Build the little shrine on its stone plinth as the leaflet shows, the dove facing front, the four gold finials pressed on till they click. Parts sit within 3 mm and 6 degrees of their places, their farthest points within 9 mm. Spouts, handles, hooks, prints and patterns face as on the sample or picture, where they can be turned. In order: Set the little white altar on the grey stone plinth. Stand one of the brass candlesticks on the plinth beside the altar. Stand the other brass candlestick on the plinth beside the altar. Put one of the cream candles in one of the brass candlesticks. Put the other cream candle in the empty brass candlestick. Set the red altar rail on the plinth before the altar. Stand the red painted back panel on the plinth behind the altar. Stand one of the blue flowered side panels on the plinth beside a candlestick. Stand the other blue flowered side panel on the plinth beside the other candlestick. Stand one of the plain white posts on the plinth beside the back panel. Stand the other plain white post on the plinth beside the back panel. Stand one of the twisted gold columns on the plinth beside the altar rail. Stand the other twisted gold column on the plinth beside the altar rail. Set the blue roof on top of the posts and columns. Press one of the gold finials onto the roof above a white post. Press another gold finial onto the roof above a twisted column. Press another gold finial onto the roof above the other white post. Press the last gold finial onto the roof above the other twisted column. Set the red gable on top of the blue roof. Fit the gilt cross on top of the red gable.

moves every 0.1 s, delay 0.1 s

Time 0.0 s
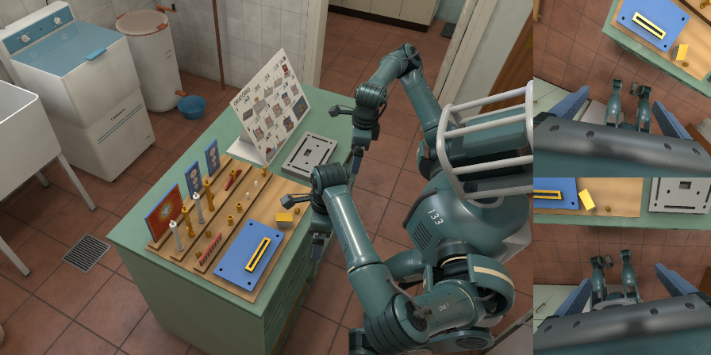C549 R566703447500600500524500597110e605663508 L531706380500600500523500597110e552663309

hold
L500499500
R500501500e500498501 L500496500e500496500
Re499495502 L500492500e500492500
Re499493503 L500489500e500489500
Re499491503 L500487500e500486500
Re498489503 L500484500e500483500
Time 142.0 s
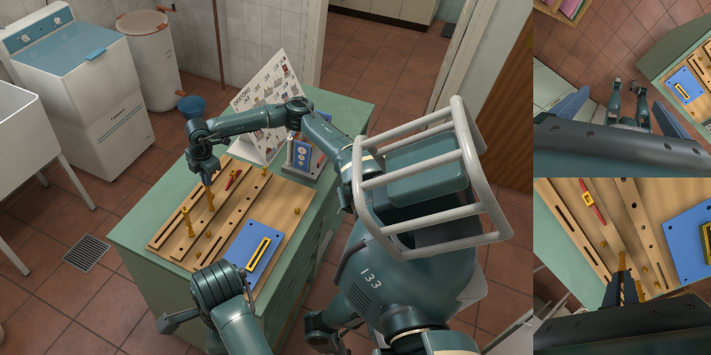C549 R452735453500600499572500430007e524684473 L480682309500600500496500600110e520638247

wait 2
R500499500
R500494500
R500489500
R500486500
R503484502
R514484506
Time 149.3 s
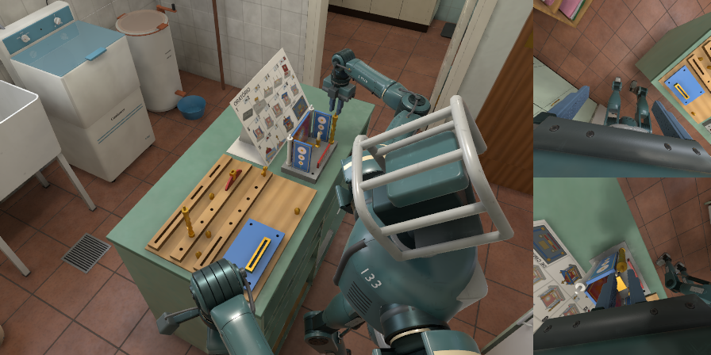C549 R564728531499600500572501430020e607680470 L480682309500600500496500600110e520638247

R462493467
R458499464
R458501463499500500503
R458501463e488502508
R457501463e485503509
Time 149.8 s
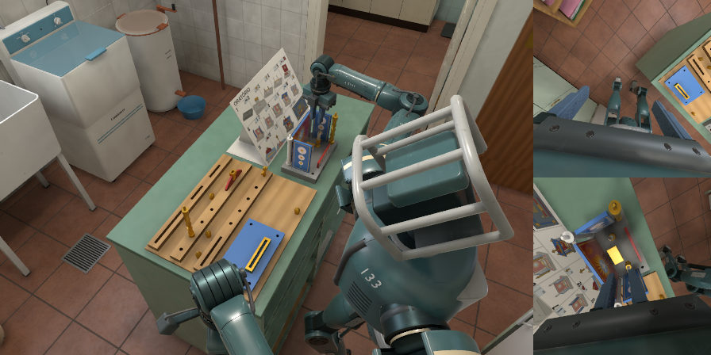C549 R542726513500600500572500430023e604680472 L480682309500600500496500600110e520638247

R457501463e482502510
R458501463e478500511
R458501463e475500512
R458501463e471500512
R458501463
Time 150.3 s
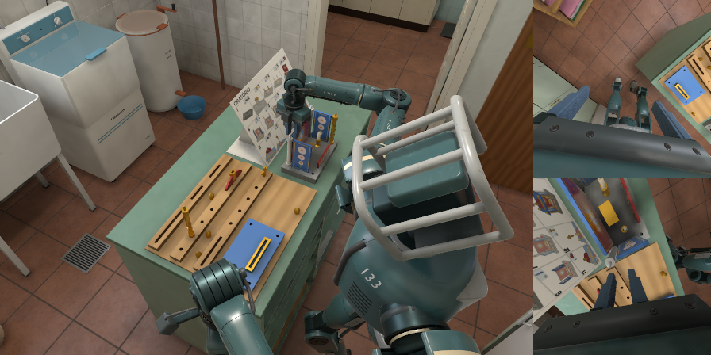C549 R519727494500600500572500430023e591681478 L480682309500600500496500600110e520638246

R458501463
R458501463
R458501463500500500503
R458501463
R458502463
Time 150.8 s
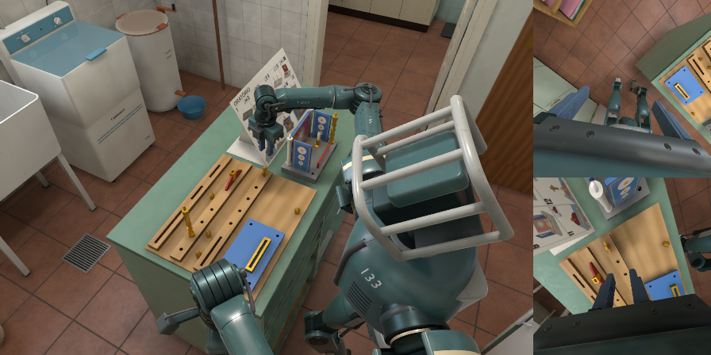C549 R496727475501600500572500430026e570680483 L480682309500600500496500600110e520638246

R459501464
R458500464
R458499464
R458498463
R458497463e451498485 Le500500500
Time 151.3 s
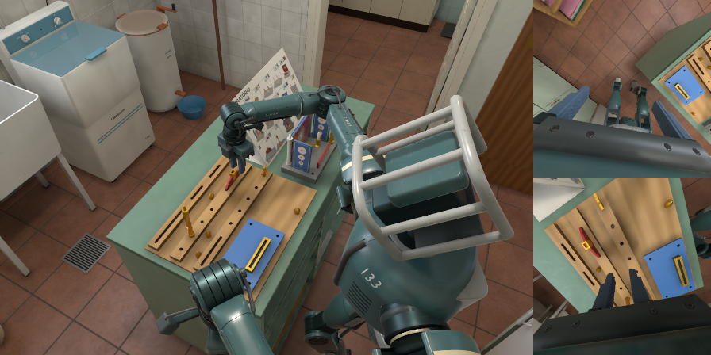C549 R473727456501600500572499430026e543681481 L480682309500600500496500600110e520638246

R458496464
R458494464
R459494464
R459495465
R461497466
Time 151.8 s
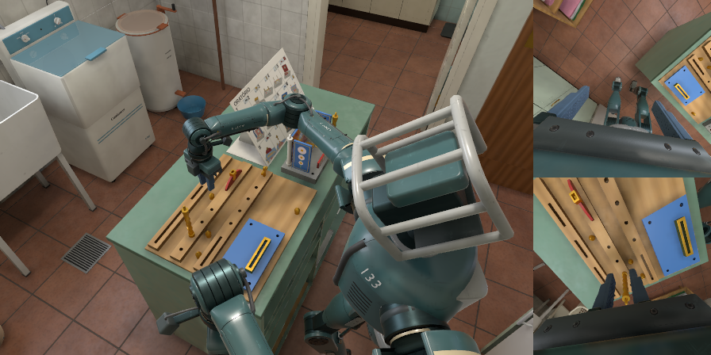C549 R448724436501600500572499430026e517680469 L480682309500600500496500600110e520638247

R468500471
R475503478
R483506487
R490508492
R495508496
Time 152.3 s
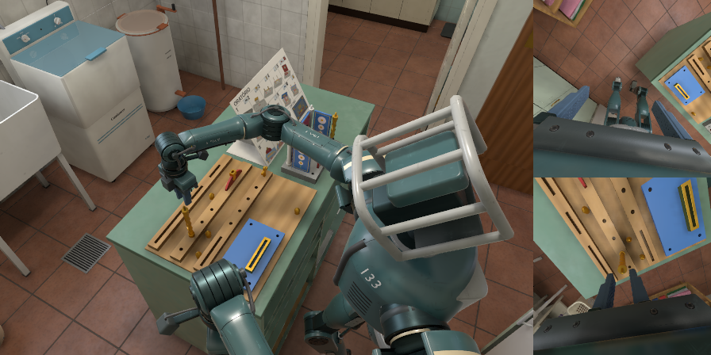C549 R438726427501600500572499430026e505680458 L480682309500600500496500600110e520638247

R498506498
R499503500
R500502500
hold
hold
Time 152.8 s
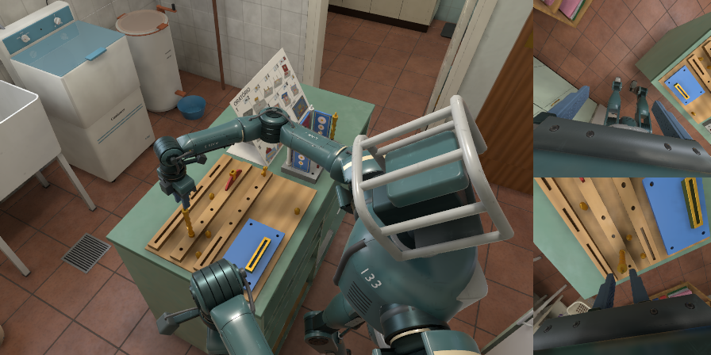C549 R438728427501600500572499430026e505681458 L480682309500600500496500600110e520638246

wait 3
R500504500
R500508500
R500512501
R500514501
R500513500
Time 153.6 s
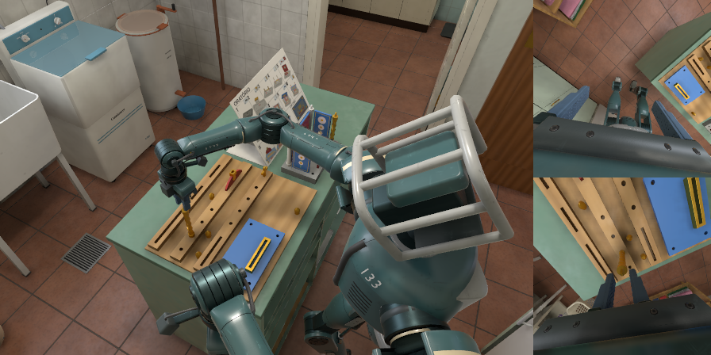C549 R438732427501600500572499430026e505683458 L480682309500600500496500600110e520638246

R500509500500500501500
hold
hold
hold
R500500499500500500474
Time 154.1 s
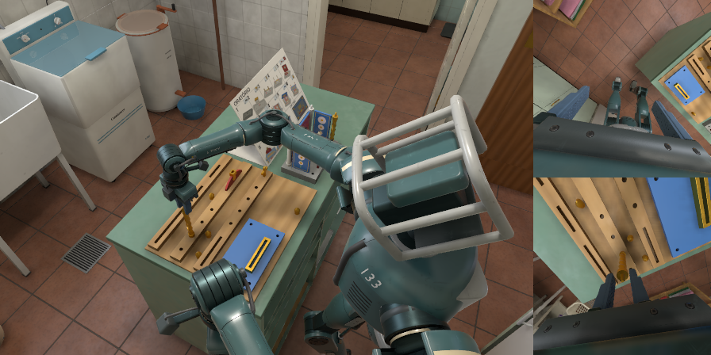C549 R438735427500600500572500430026e506684458 L480682309500600500496500600110e520638246

hold
hold
hold
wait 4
R500498500
R500493500
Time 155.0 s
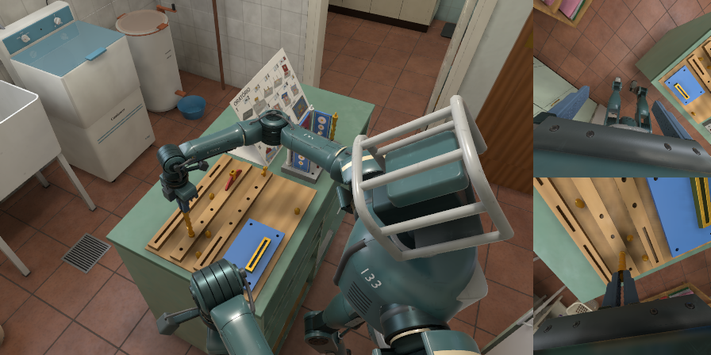C549 R438735427500600500572500430007e506684458 L480682309500600500496500600110e520638246

R500488500
R500485501
R507485506
R517486514
R529491522e526494526
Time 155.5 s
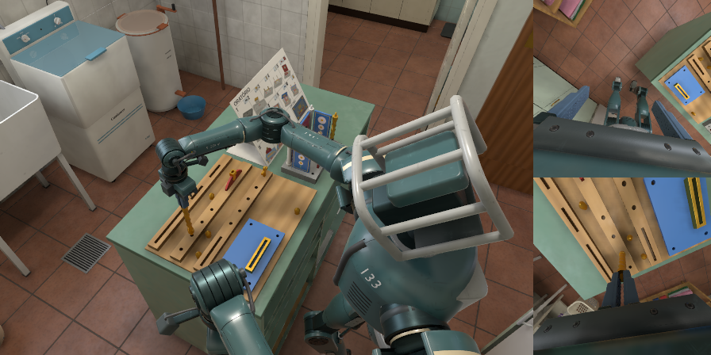C549 R440728428500600500572500430007e508681461 L480682309500600500496500600110e520638246

R539495529
R544499532
R545501533
R545501533
R545501532
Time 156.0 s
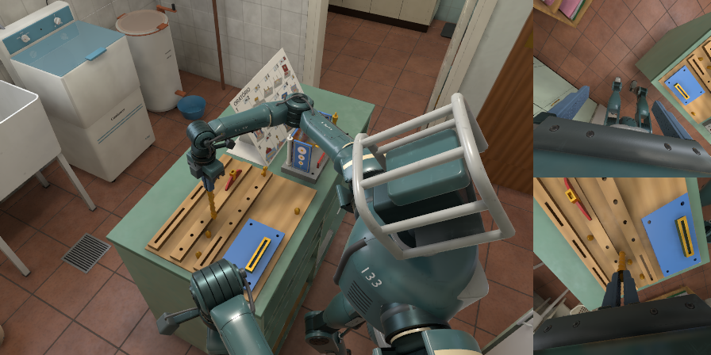C549 R461727444499600500572501430007e531680477 L480682309500600500496500600110e520638246

R546501532
R546500531
R546499530
R547498529e553501508
R547497528500500499500e553502504
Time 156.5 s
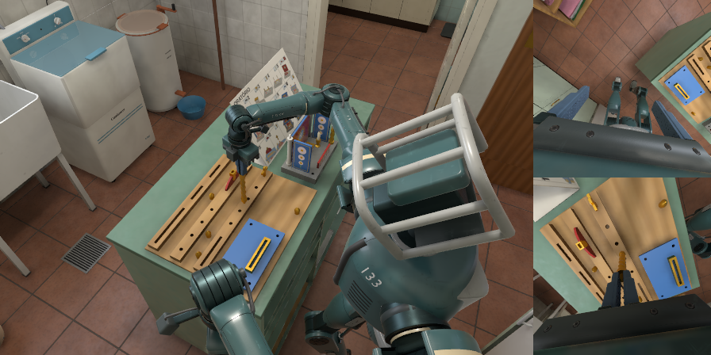C549 R486727459499600500572501430007e560680484 L480682309500600500496500600110e520638246

R548497528e554503500
R548497528
R548497527
R547497527
R547497527e548502485
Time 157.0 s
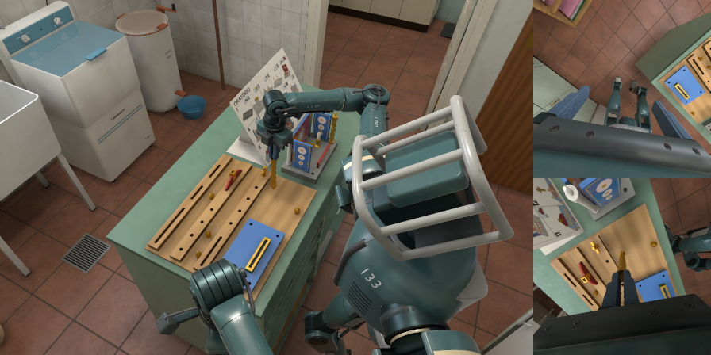C549 R512725473499600500572500430007e589680479 L480682309500600500496500600110e520638247

R548497528e547505480
R547498527e542504479
R543500525e536503479
R536503522e527503482
R527505518e520502486
